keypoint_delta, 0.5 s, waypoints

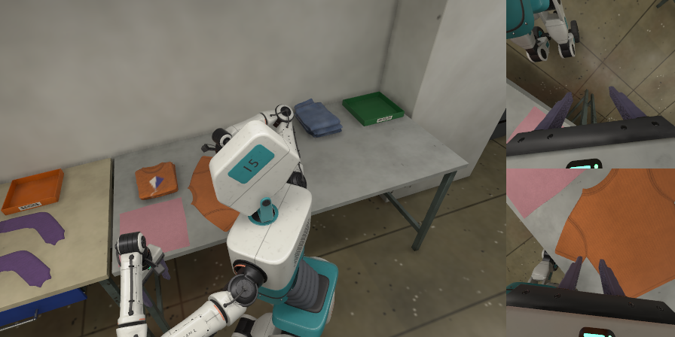R -178 984 986, 0 100 -1, 41 1 91, 41. L -393 975 504, 0 100 -1, -40 -1 -92, 90. Base. Camera 1936, -5 67 74, 100 8 0

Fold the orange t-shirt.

R500500500500500501501500500 L501500500498500500498500500 B521497318
